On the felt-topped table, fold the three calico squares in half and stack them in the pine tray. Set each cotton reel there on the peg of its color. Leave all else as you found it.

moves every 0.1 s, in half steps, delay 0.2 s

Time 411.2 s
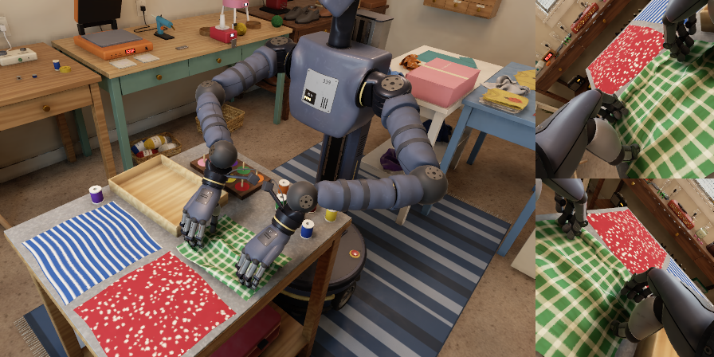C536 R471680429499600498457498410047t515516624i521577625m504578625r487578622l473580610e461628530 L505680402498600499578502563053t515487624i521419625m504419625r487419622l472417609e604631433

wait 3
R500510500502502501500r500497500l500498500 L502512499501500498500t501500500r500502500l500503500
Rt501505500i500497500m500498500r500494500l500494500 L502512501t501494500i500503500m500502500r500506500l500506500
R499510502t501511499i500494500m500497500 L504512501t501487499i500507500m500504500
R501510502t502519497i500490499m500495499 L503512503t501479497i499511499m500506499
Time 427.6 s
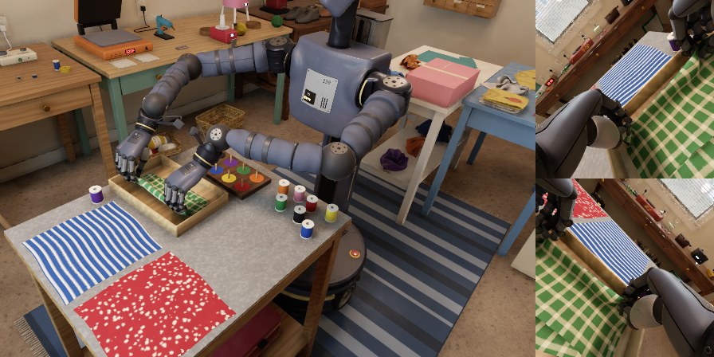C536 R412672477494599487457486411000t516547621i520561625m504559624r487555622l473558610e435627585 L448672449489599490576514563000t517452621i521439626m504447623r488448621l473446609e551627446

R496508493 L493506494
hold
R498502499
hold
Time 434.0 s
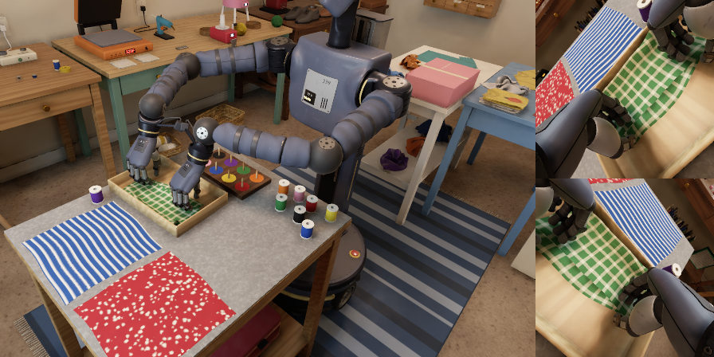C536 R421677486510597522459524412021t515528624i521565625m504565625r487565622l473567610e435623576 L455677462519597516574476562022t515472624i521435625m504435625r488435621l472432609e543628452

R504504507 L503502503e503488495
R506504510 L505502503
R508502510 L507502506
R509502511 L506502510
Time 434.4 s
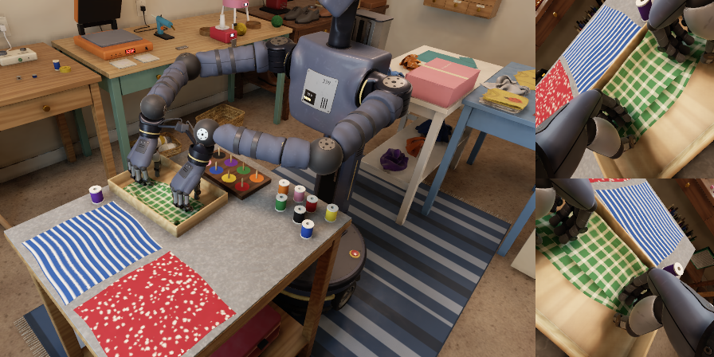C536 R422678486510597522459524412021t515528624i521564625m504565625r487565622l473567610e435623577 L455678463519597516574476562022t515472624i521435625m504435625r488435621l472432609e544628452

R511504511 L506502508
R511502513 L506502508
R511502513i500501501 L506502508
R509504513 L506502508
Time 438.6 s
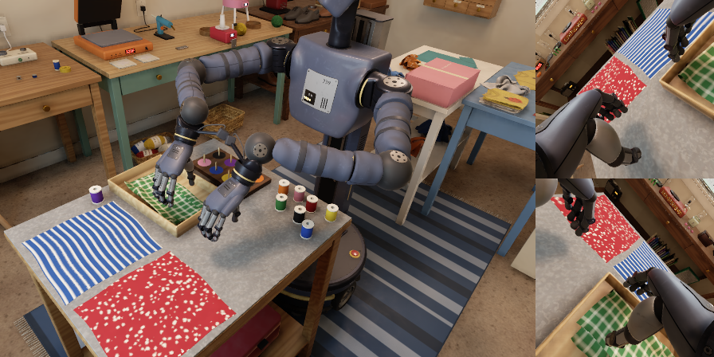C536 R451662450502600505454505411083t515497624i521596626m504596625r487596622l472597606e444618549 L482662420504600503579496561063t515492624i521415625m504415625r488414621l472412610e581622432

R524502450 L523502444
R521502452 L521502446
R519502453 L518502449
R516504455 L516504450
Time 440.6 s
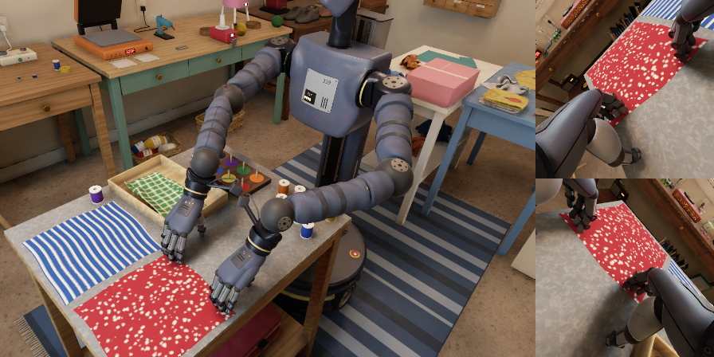C536 R462680419502600505454506411083t515497624i521596626m504596625r487596622l472597606e477625518 L493680386504600504579495561063t515492624i521415625m504415625r488414621l472412610e582628433

L500506500
R499508502 L500508500
R501508504 L501508502
R503508505 L505508505m501499501
R506508508 L506508508
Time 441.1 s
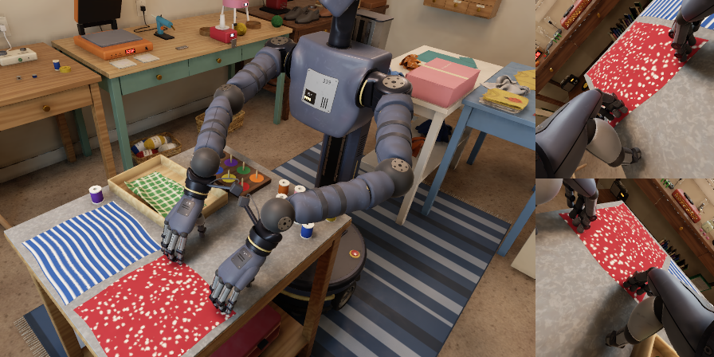C536 R462680419502600505454505411084t515497624i521596626m504596625r487596622l472597606e477625518 L493680386504600503579495561063t515492624i521415625m504415625r488414621l472412610e583628433

R509508511m501499501 L509508511
R511508513 L511508513
R512508516m501496501e476492512 L514508516m500503500
R516508519m501495501 L516508519
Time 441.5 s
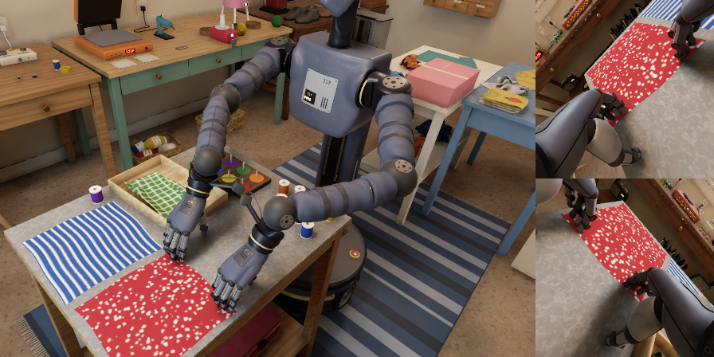C536 R464680420502600505454505411085t515497624i521596626m504600625r487596622l472597606e474626520 L494680388503600503579495561064t515492624i521414625m504412626r488414621l472412610e585628433

R517508521m501493501 L518508519m500504500
R518508524 L521508522m500504500
R520508524m500493500 L520508524m500504500
R520508524m500493500 L523508523m500504500
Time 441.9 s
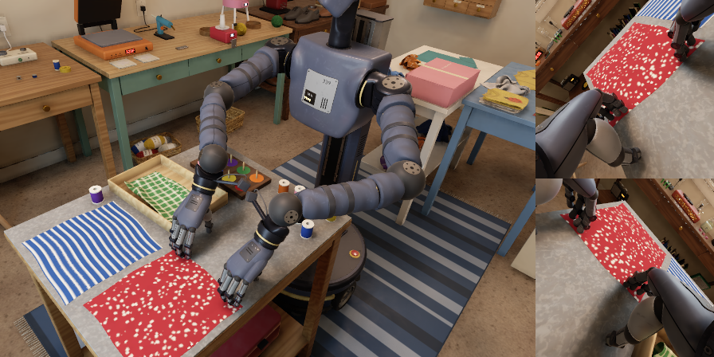C536 R467680424502600504454505411085t515497624i521596626m505599626r487596622l472597606e469625523 L497680392504600503579495561064t515492624i521414625m504413625r488414621l472412610e590629432

R518508524 L523508523
R520508524 L522506525
R520508524m500496500 L520506524
R520508524 L520506524
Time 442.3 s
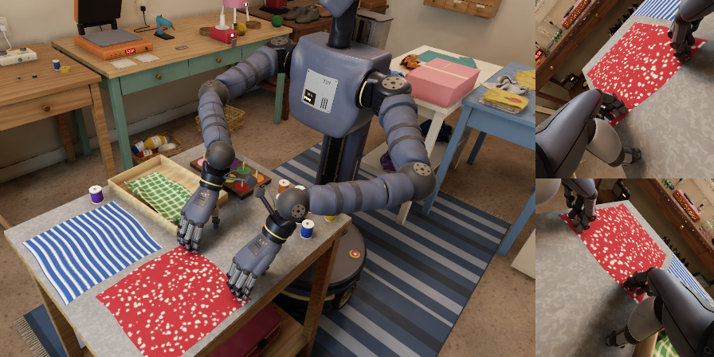C536 R471680428502600505454505411083t515497624i521596626m504595625r487596622l472597606e464626527 L502680396503600503579495561063t515492624i521414625m504414625r488414621l472412610e596629432

R520508526 L520506524
R520506526m500498501 L520506524
R520506524 L523506523
R518508524m499498501 L523506523
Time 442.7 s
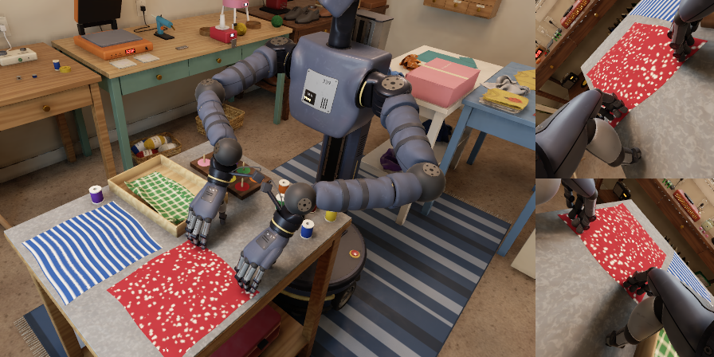C536 R475680433502600505454505411083t515497624i521596626m504594625r487596622l472597606e461627530 L506680401504600503579495561063t515492624i521414625m504415625r488414621l472412610e601629432

R520508524 L522506525m500502501e523488500
R520508524m500497500 L520506524
R520508526e490492508 L520506524
R520508524 L520508524
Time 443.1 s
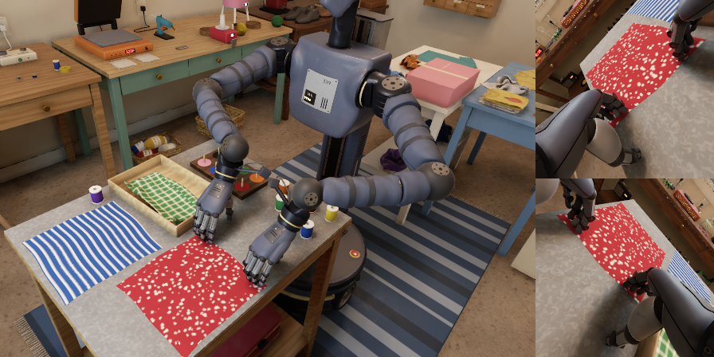C536 R479680438502600504454505411084t515497624i521596626m503596625r487596622l472597606e459627532 L510680406504600503579495561063t515492624i521415625m504415626r488414621l472412610e607628432

R520508524 L523508523
R520506524 L522508525
R520506524m501497501 L522508525m500501499
R518506524 L520508524
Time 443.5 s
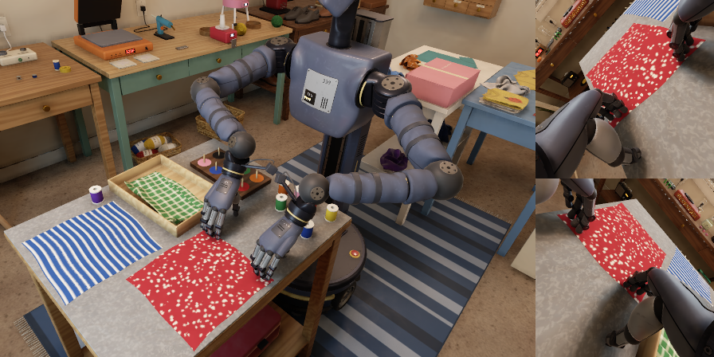C536 R483680443502600505454505411084t515497624i521596626m504596625r487596622l472597606e457627534 L514680411504600503579495561063t515492624i521415625m504415626r488414621l472412610e612627433

R517506521 L520506520
R516508519 L516506519
R514508518 L514506516
R512508516 L513506514
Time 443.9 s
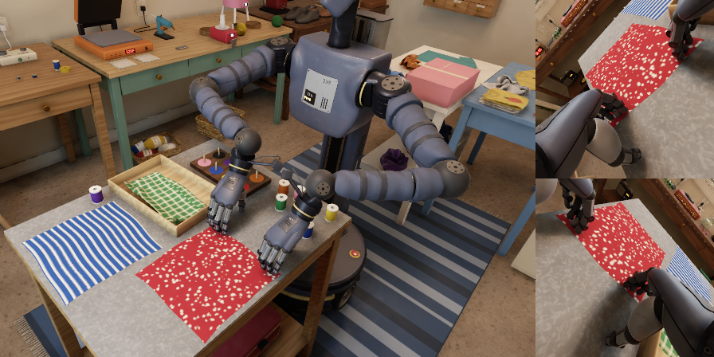C536 R488680447502600505454505411084t515497624i521596626m504597625r487596622l472597606e455628536 L519680416504600503579495561063t515492624i521414625m504415625r488414621l472412610e617627434

R511508513 L511506511
R508508510m500496500 L508506508
R506508508 L507506506
Rm500496500
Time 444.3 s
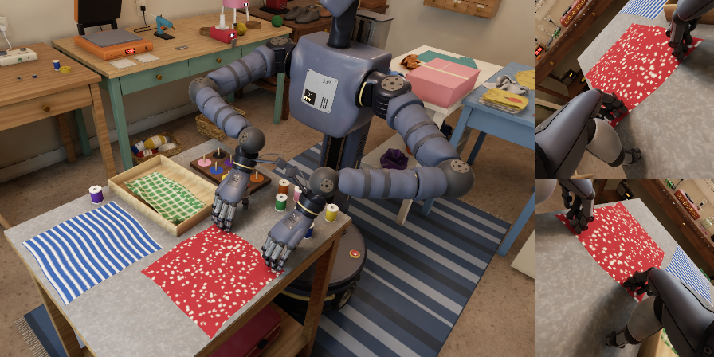C536 R490680449502600505454505411084t515497624i521596626m504597625r487596622l472597606e455628537 L521680418504600503579495561063t515492624i521414625m504415625r488414621l472412610e619627434

L501506502m500501501
Li500501501
hold
R501506502
R501504502 L499504502
R501500502 L499500502
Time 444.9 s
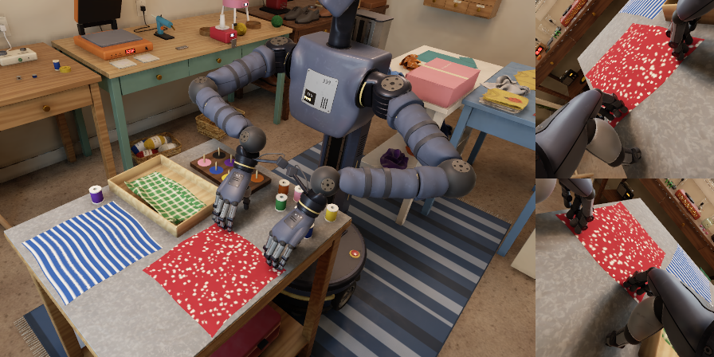C536 R490680450502600505454505411083t515497624i521596626m504596625r487596622l472597606e454628537 L521680419504600503579495561063t515492624i521414626m504414626r488414621l472412610e620627434

R499494502 L500494500i500502499
R499490502t500504500i500497500m500494500r500497500l500499501 L500490500t500498500m500502500r500501500l500501500
R500486500t500511500i500489500m500495500r500489500l501492503 L500486500t501495500i500498499r500505500l500505500
R501488498t500511500m500495500l501490503 L498488499t500499500i500499500m500500499r500501500l500500499
R495490495t500504500i500497500m500495500r500496500l500495502e499480496 L495490495
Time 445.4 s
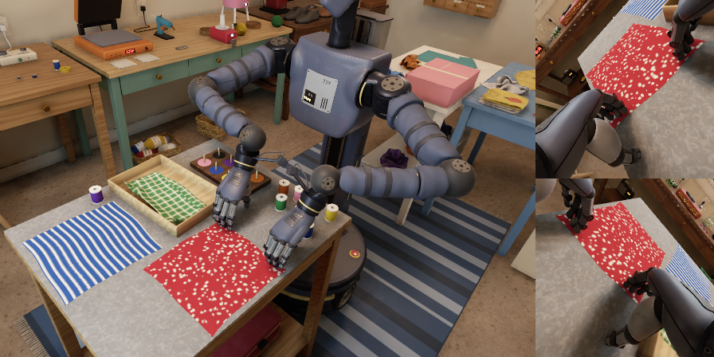C536 R490679450503600506454506411080t515498625i521595626m504592625r487596622l472597606e454628537 L521678419504600504579494561061t515492624i521416625m504416626r488414621l472413610e620626434

R491494489m500499500r500498500l499499500 L491492489m500499500l500497500
R483494479498502501500t500505500i500498500m500498500 L484494481498502501500i500501500
R475494470t500502500i500498500 L476496475497502503500
R467496462496502501500t500504500m500498500 L470496467497502503500
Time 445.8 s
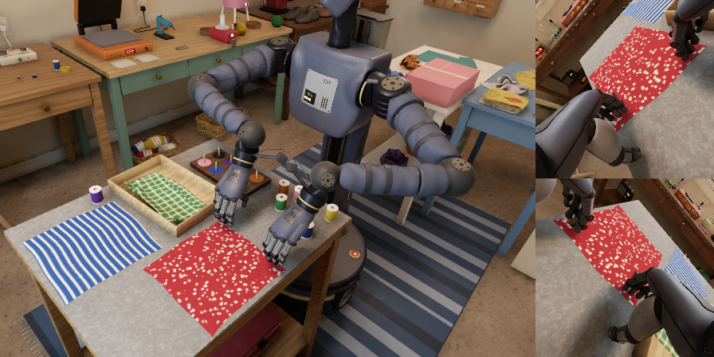C536 R489676449503600506454506411065t515507625i521588626m504586625r487586622l473587610e455625536 L520675417504600504579494561061t515491624i521415625m504415625r487415621l472412609e618625434

R462498457495502503500t501513499i500494500m500495500 L467496462497502503500
R461498454495502503500t500502500i500499500m500499500 L463498459497502503500
R461498452496502501500t500496500m500501500 L462498458497502503500
R461500454496502501500 L463500459497500503500e463492492
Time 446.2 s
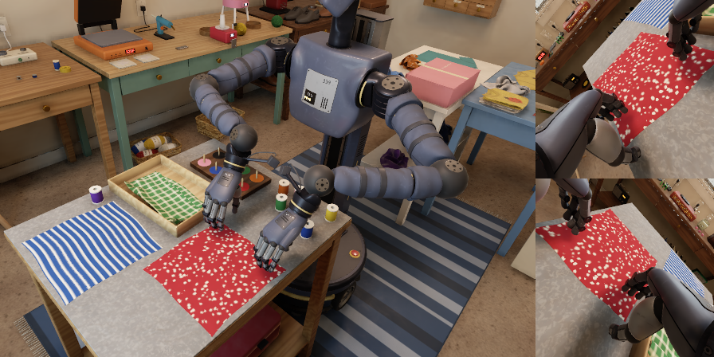C536 R482675441501600503453503412056t515513625i521584626m504584625r487585622l472587609e456625534 L514674411502600502580497560061t515491624i521416625m504415625r487415621l472413609e613626433

R464500457e517486482 L465500461497500503500
R467500462498502501500 L468500464
R470502465 L470502467
R472510467 L472508467
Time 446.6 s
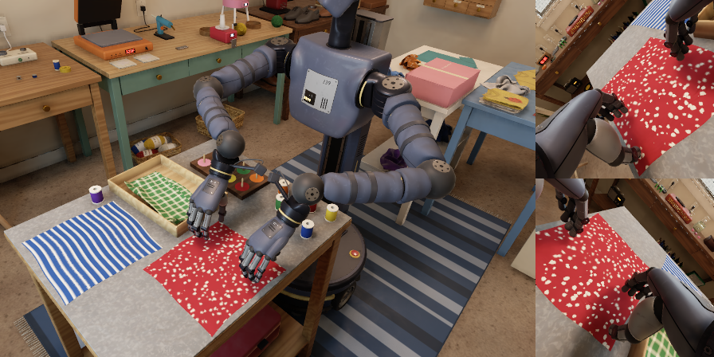C536 R474674431501600501452501412060t515510625i521584626m504584625r487585622l472587609e460624530 L506674402500600500581500559061t515491624i521416625m504415625r487415621l472413609e605626431

R470512467 L472512467
R473514470 L473514468
R478514473 L478514473
R486516484 L486516484
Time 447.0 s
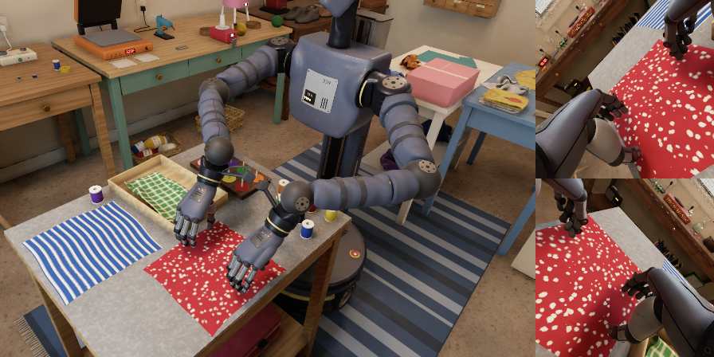C536 R467675424501600501451501413060t515509625i521584626m504584625r487585622l472587609e466624525 L500675395500600500581500559061t515491624i521416625m504415625r487415621l472413609e597627431

R492516492 L492518492
R495518495 L497518495
R497518497 L499518498
R498518499 L498518499
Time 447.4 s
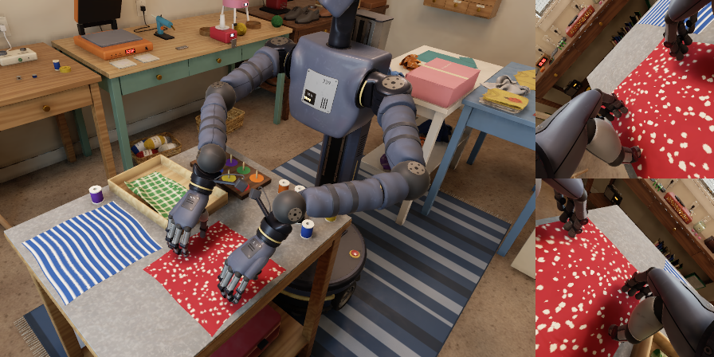C536 R464678420501600500451501413060t515509625i521584626m504584625r487585622l472587609e471626522 L496678391500600500581500559061t515491624i521416625m504415625r487415621l472413609e592629432

R500516500 L498516501
R500514500 L499514502
R500516500 L500516500
L500516500t501500500
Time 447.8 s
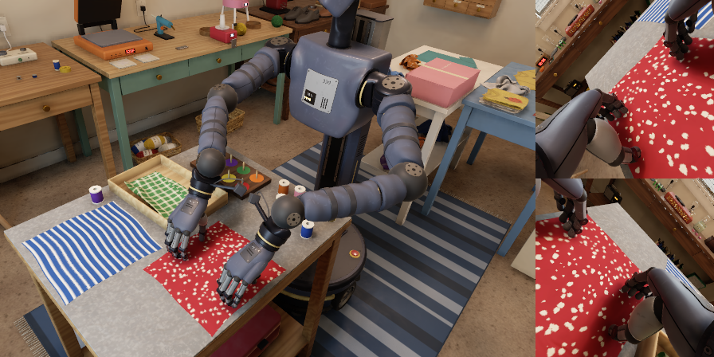C536 R463680420500600500451500413060t515509625i521584626m504584625r487585622l472587609e472627522 L496680390499600499581501559060t514491624i521416625m504416625r487415621l472413609e591630432

R500518500
hold
Lt502500501
Rt500499500
R500516500i501500500 Lm501500500
Rt500501500i500498500m500498501r500498500l500498500 Lr500503500l500503500
R500516500500500500500t500506500m500498500r500494500l500494500 L502518501t501494500i500504500m500502500r500506500l500506500
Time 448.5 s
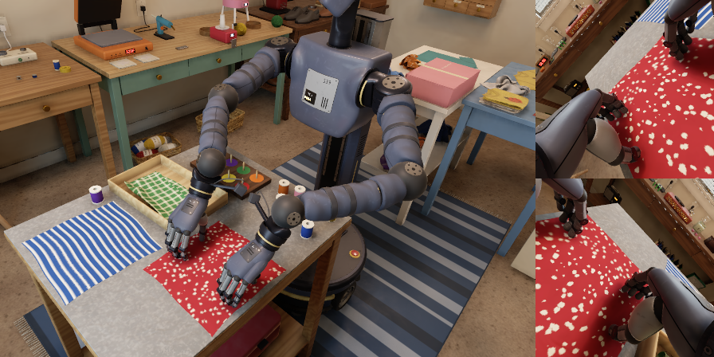C536 R464680420500600500451500413060t515510624i521584626m504585625r487585622l472587609e472627521 L496680390499600499581501559060t514491625i521416625m504415625r487415621l472413609e591630432

R501516502t501513499i500494500m500496500 L504518501t502486499i500508500m500504500
R501516504t501522497i500490499m500494499 L506518502t502478497i500511499m500506499
R499516502t502524496i500489498m500493499r500497500l500498500 L504518501t503476496i500511499m500508499r500503500l500503500
R499516502t502520496i500488498m500492499r500495500l500495500 L502518501t502479496i500509499m500509499r500506500l500506500
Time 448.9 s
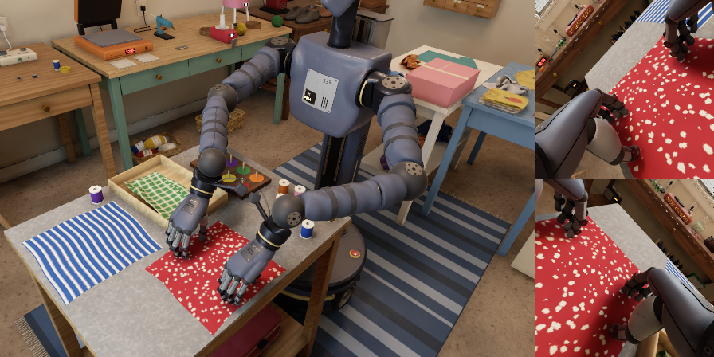C536 R464680420500600499451499413053t515514624i521581626m504583625r487580622l473581609e471627522 L496680391500600500581501559053t514487624i521421625m504417625r488421621l472419609e591630432

R501514504t501506499i500491499m500494500r500493500l500493500 L504516501t501491498r500506500l500506500
R502512507t499483503i500501501m500500501r500500499l500501500 L507516504t500502501i500503500m500503500r500503500l500503500
R502512507t498483504i500502502m500500502r500501500l500501500 L509516505501500498500t499511503i500500501m500500501r500499500l500499500
R502514507r500502500 L507516504t499515503i500498501m500498501r500498500l500498500
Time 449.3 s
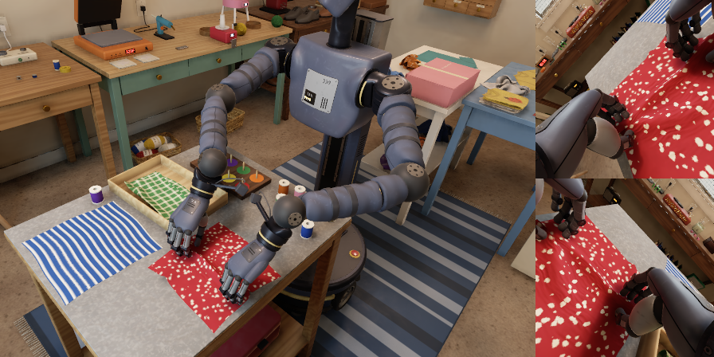C536 R464681420499600498451498413025t516534621i521574624m504575624r487574622l473576609e470627523 L496681391498600499581502559023t516465621i521427625m504426624r488426622l472425609e592630432

Rt499495501i500499500m500497500r500498500l500498500 L507516504t499511502i500501500m500500501r500499500l500499500
R500516506t500502500i500497499m500498499r500494500l500494500 Lt499509502r500501500
R502516507t500507499i500494499m500496499 L508518502t500506502i500504500m500503500r500503500l500503500
R502516507t501513497i500491498m500496499 L510518503t500499501m500502500r500505500l500505500
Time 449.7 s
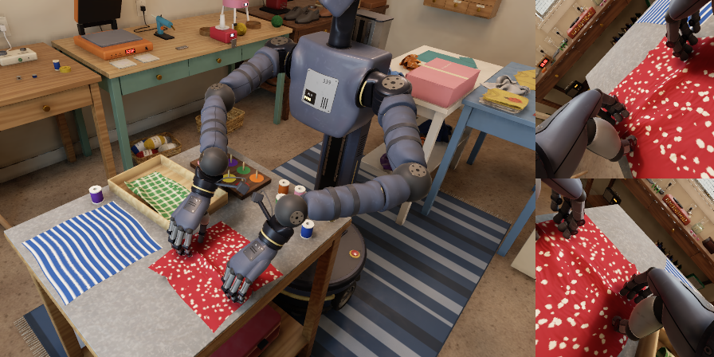C536 R465680421499600499451498413038t515523624i521576626m504576625r487575622l473577610e469627523 L497680392498600499581502559034t515474623i521425625m504425625r488425622l472423609e594630432

R500516506t502518495i499488498m500495499 L510518503t501492498i500506499m500504499r500505500l500505500
R500514506502500501500t502516496i499487498m500495499r500498500l500499500 L508518502t501484496i500511498m500506499r500504500l500504500
R500514506i499489498m500496499r500497500l500498500 L508518502t501486496r500503500
Rt500502500i500492499m500497500r500496500l500496500 Lt501493498r500503500l501503500
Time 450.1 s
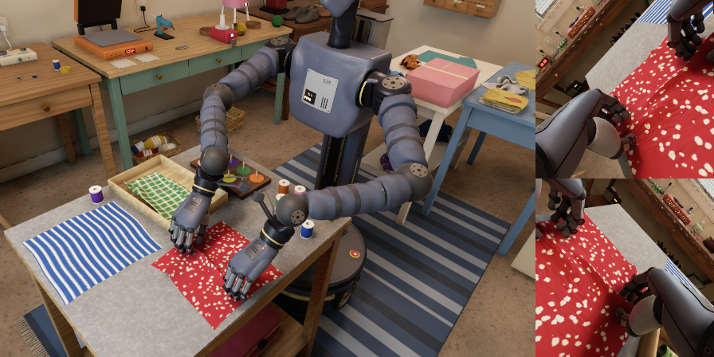C536 R465681422499600498452498413017t516539620i521570625m504571624r487570622l473572610e468628524 L498680392498600499581502559026t516469623i521427625m504428625r488430622l472428609e594630432

Rt499496503i500496500r500496500l500496500 Lt500501501i499507499m500502500r500504500l501504500
Rt499493503i500498500r500497500l500496500 Lt499506503i499504500
Rt498481504i500505501m500502501r500504500l500504500 Lt499507503i499503500m500500501
Lt499506502i500503500r500502500l500502500
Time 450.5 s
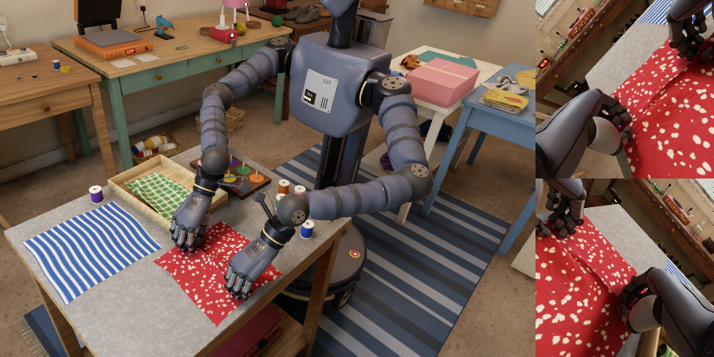C536 R465681422499600498452498413010t517541621i521566624m504568624r487566622l473568610e468628525 L498681393498600499581503559012t516459621i521432625m504433624r488435622l473432610e595630432

Rt499487502i500506501m500502501 Lt500505501i500502500l500502500
Rt499489502i500505501m500502501
Rt499489502i500505501 Lt500503501r500501500
R499506498500500500500t499489502i500504501m500502501 L499506498500500500500
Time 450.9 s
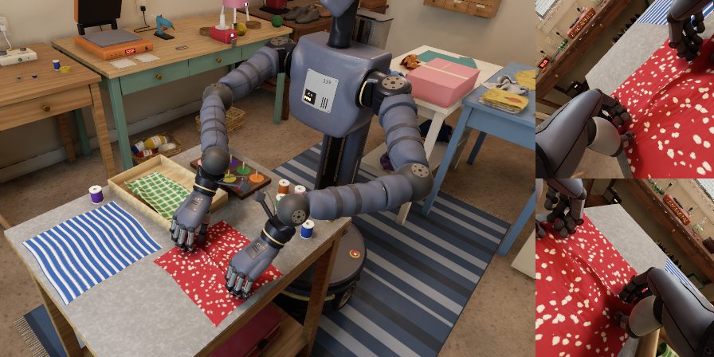C536 R465681423499600499452498412025t515530623i521569625m504569625r487570622l473572610e468628525 L498680393498600499581503559020t515467623i521431625m504433625r488437621l473435610e595630432

Rt499488502m500502501
Ri500500501
Rt500491502i500498500m500499500 Ll500501500
Ri500497499
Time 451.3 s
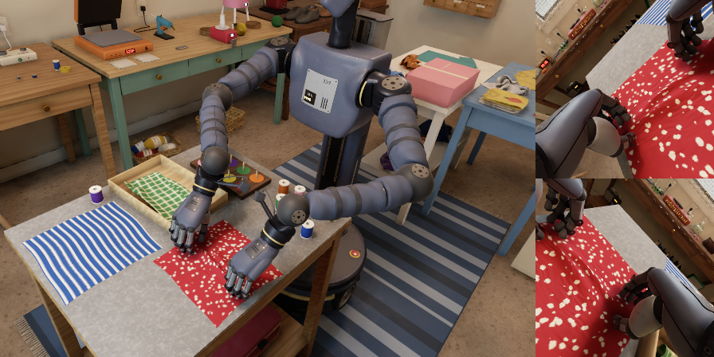C536 R465680422499600498452498412033t515524624i521573626m504571626r487570622l473572610e468627525 L498680392497600498581503558020t516468624i521433625m504433625r488438621l473435610e595630432

Rt500493501i500498499 Lt499510501i500497500m500497500r500492500l500492500
Lt499511501l500492500
Rt500494500 Lt499512501
Rt500495500 Lt500511500
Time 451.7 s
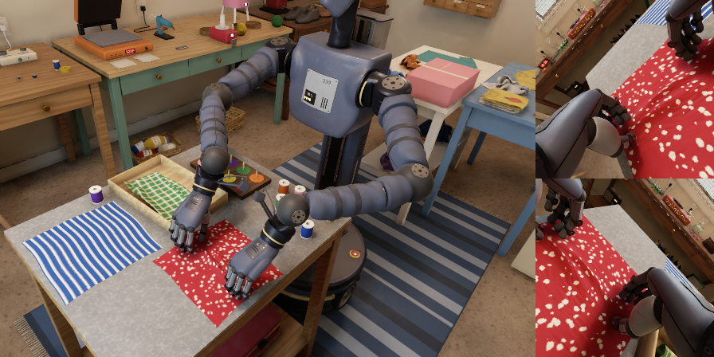C536 R465680422499600498452498412033t515522625i521570625m504570626r487570622l473572610e468627525 L498680392497600498581503558023t515470624i521432625m504431625r488433622l473431610e595630432

hold
hold
Rt500496501 Lt499505501
Lt499504501
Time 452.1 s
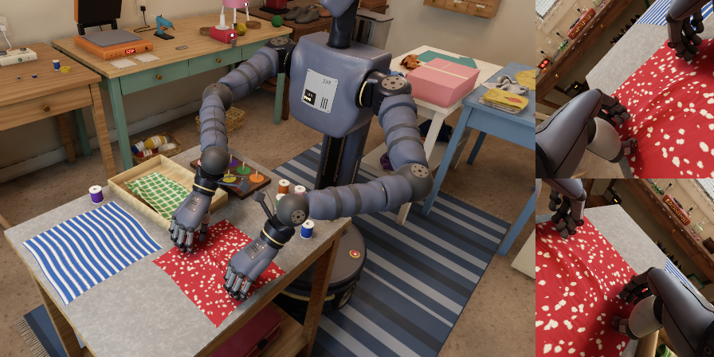C536 R465680422499600498452498412033t515522624i521570625m504570626r487570622l473572610e468627525 L498680392498600498581503558033t515478624i521430625m504430625r488430622l473428610e595630432

Lt499503501
R502512501498500501500t499496500 L502510499503500497500
R501512502t500501500m500499500r500496500l500495500 L502510501503500495500t500501501i500499500r500502500l500502500
Rt501507499i500498500m500498500r500494500l500494500 L502510501t500495500i500502500m500502500r500505500l500505500
R499514504t501512498i500495499m500497499 L504510501t501486497i500507499m500504499r500505500
Rt502519495i499491498m500495498 Lt502478494i499512497m500507498r500504500l500504500
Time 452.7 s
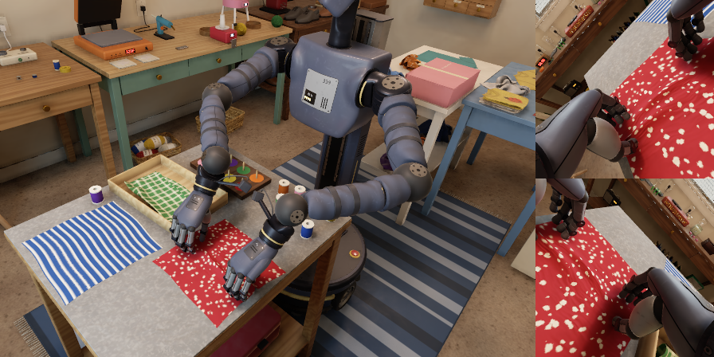C536 R466680422499600497452497412031t515523624i521570625m504569626r487568622l473570610e467628525 L498680393500600500581501558033t515478624i521430625m504430625r488431621l473429610e594630432

R499512502m500495498r500498500l500498500 L504510501t502480494i499511497m500507498r500503500l500503500
R500510500498500501500t502517495i500492498m500495499 Lt501488496i500509498m500506499r500504500l500504500
R501508502i500493499m500495500r500498500l500497500 L504506501t500494498m500505500r500504500l500504500
R501508504i500494499m500496500r500498500 L505506503t500496499i500505499m500504500r500504500l500503500
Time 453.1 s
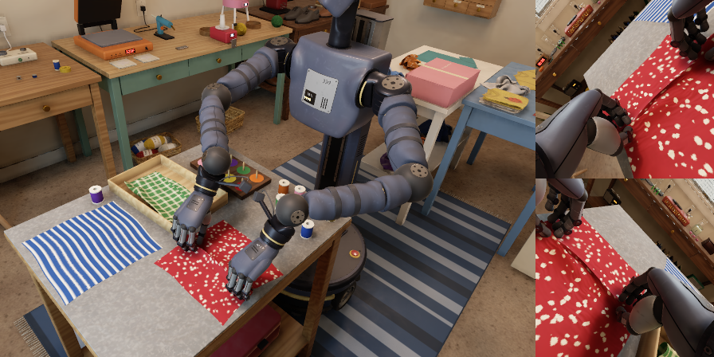C536 R466681423498600497452496412005t517542620i520562623m504563624r487563622l473565610e466628526 L498681393500600500581501558002t517457619i520441623m504437623r488437622l472435610e595630432

R503508505t500506498i500493498m500496499r500497500l500497500 L505506503t500495499i500506499m500504500r500504500l500503500
Rt500505499r500496500l500497500 Lt500497500l500503500
R501508504t500506498i500493498m500497499l500497500 L504506501t500495499i500507498m500504499r500503500l500503500
R501510504500500500500t500505499 L506508502t500497499i499507498m500504499r500503500l500503500
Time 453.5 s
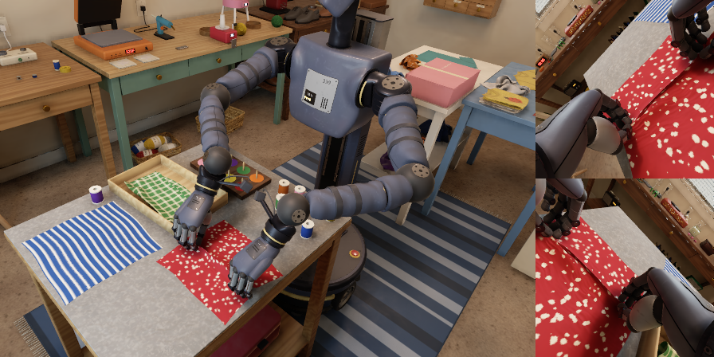C536 R466681423498600496452495412000t516545620i521561624m504559623r487560622l473562610e465628526 L499681393499600500581501558000t517455619i521442624m504441624r488442622l472439610e595630432

R503510505t500504499m500498500r500498500l499498500 L506508502t499499500i499506499m500503500l500503500
Rt500502500i499493499 Lt499502501i500504499m500502500r500502500
Rt501500500i499494499 Lt499504502i500503500m500501500l500502500
R499510502t500499501m500499501r500499500l500499500 Lt499505502i500502500m500501500r500502500
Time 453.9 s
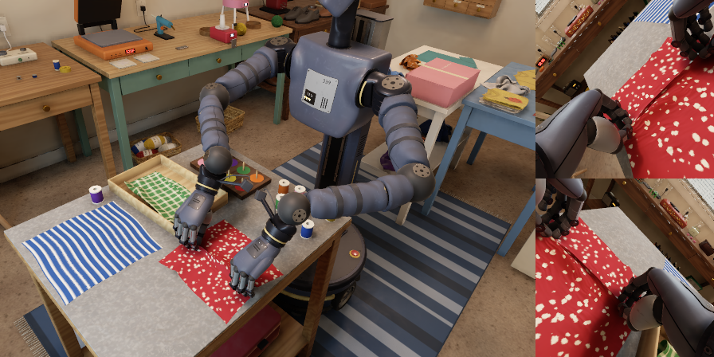C536 R466681424498600495452495412000t516546620i521561624m504559624r487558622l472560610e465628527 L499681394499600500581501558000t517456620i521443624m504442624r488445622l472443610e596630432

Rt500497502i500497500r500499500l500498500 Lt499506502i500501500
Rt500495502i500498500m500500501 Lt499505502l500501500
Rr500498500l500498500 Lt499504502i500500501m500500501r500501500
Rt500496501r500498500
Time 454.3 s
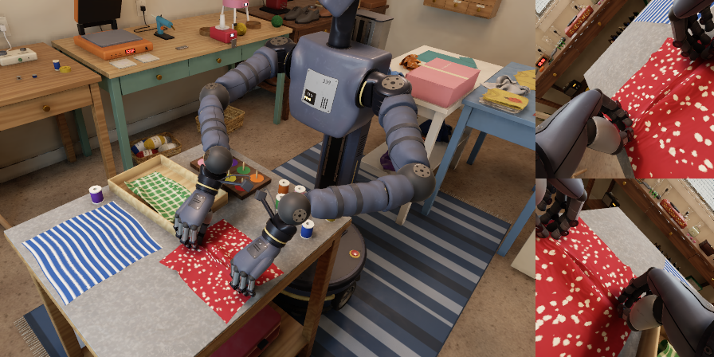C536 R466681424498600495452494412002t515542622i521560625m504558625r487556622l472558610e465628527 L499681394499600500581501558004t516462623i521443624m504443624r488447622l472444610e596630432

Rt500497501 Ll501501500
Rt500496501i500499500 Lm500501500r500502500l501502500
R500508500 Li500501500
R501504498502502499500t500495501i501500500m500501500r500502500l500502500
R501496498504502499500t500492502i500503501m500505501r500508500l500506500
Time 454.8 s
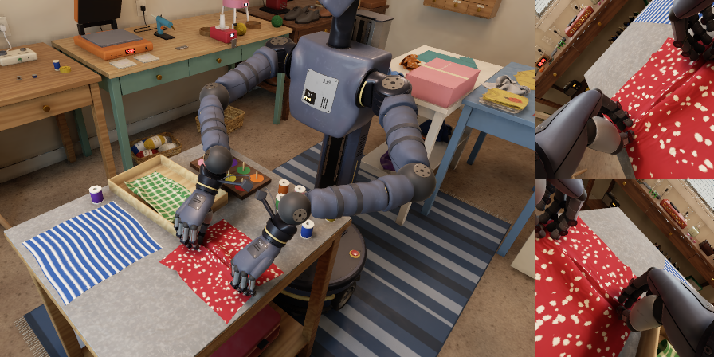C536 R466681424498600495452495412004t515540622i521560625m504558625r487554622l472556610e465628527 L499680394499600500581501558006t515464624i521444625m504443625r488448622l473446610e596630432

R502488501504502499500t500491502i500505501m500506501r500508500l501507500
R504484501504500499500t500491501i500506500m500507500r500509500l499509500
R501484502505500497500m500505500r500507500l500507500 Ll500501500
R501486502t500496500i500503500l500505500
